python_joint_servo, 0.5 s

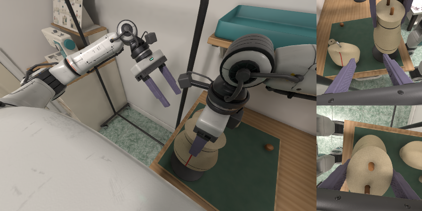R joints 104 9 -95 104 -78 84 6, 351 31 231, 1 1 -100, 100 -3 1, 87. L joints 48 58 -36 102 -70 85 -56, 439 184 253, -2 -71 -71, -100 4 0, 71. Torso joints 399. Base. Camera 135 43 585, 55 36 -75, 55 -83 0
right.servo_j([1.814, 0.157, -1.659, 1.820, -1.356, 1.459, 0.105])
right.gripper.move(0.087)
left.servo_j([0.842, 1.006, -0.626, 1.782, -1.216, 1.490, -0.973])
left.gripper.move(0.071)
torso.move(0.399)
base.move(0.000, 0.000, 0.000)

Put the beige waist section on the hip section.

right.servo_j([1.813, 0.158, -1.661, 1.821, -1.358, 1.459, 0.105])
right.gripper.move(0.110)
